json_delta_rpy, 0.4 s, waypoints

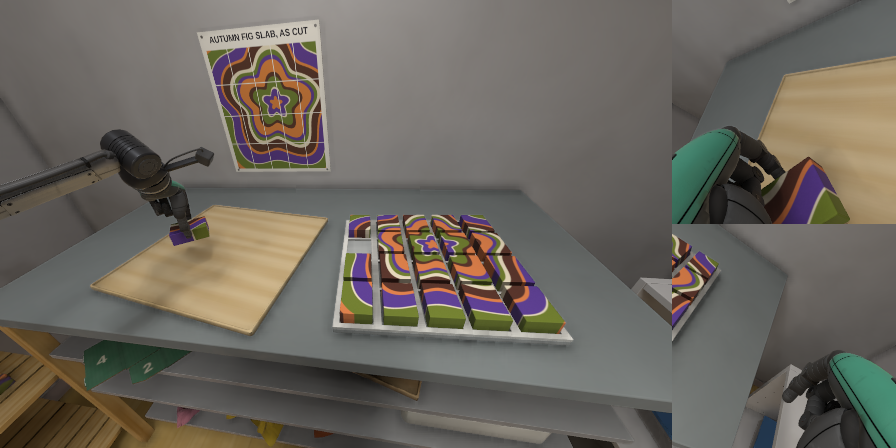R 450 -379 226, 0 0 -100, 100 0 0, 40, tips 15 9 124, 15 84 125, 6 44 74, -9 40 66, -21 39 60. L 539 529 100, -1 0 -100, -72 -69 1, 33, tips 15 -14 124, 15 -79 125, 7 -44 63, -10 -41 57, -22 -41 52. Base. Head 18 21. Camera 179 29 391, 80 29 -53, 30 -95 -6

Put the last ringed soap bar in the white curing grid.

{"right": {"position": {"x": -0.4, "y": -0.3, "z": -0.3}, "rotation": {"roll": -0.2, "pitch": 0.1, "yaw": -0.1}, "grip": 0.41, "thumb": {"thumb_x": 0.0, "thumb_y": 0.2, "thumb_z": 0.0}, "index": {"index_x": 0.0, "index_y": -0.1, "index_z": 0.0}, "middle": {"middle_x": 0.0, "middle_y": -0.1, "middle_z": 0.2}, "ring": {"ring_x": 0.0, "ring_y": 0.1, "ring_z": -1.4}, "little": {"little_x": 0.5, "little_y": -0.1, "little_z": -0.9}}, "left": {"position": {"x": 65.6, "y": -102.0, "z": 0.9}, "rotation": {"roll": -0.6, "pitch": -0.4, "yaw": -32.4}, "grip": 0.19, "thumb": {"thumb_x": 0.4, "thumb_y": -14.8, "thumb_z": -1.9}, "index": {"index_x": 1.3, "index_y": 14.8, "index_z": -1.9}, "middle": {"middle_x": 0.0, "middle_y": 0.0, "middle_z": -0.2}, "ring": {"ring_x": -1.0, "ring_y": -0.9, "ring_z": -0.9}, "little": {"little_x": 0.7, "little_y": 0.9, "little_z": 0.6}}, "base": {"forward": 0.5, "left": 0.3, "turn_left": 0.0}}
